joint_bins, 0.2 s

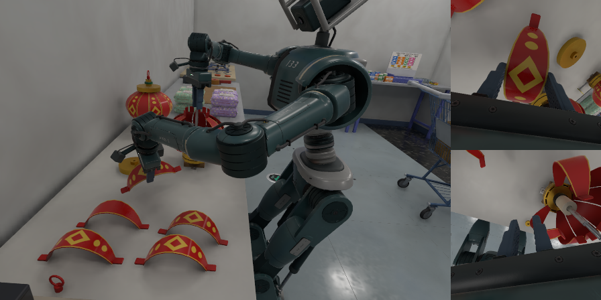R joints 95 28 -82 107 -82 99 49, 405 -73 1063, 0 0 -100, 51 -86 0, 22. L joints 72 44 -84 88 92 -57 70, 538 138 900, 17 -46 -87, 47 -74 48, 61. Torso joints 418. Base. Camera 322 871 1319, -3 -91 -41, -100 0 8

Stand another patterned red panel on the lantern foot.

132 109 127 109 129 129 156 52 117 139 137 136 153 138 143 130 128 128 128 128
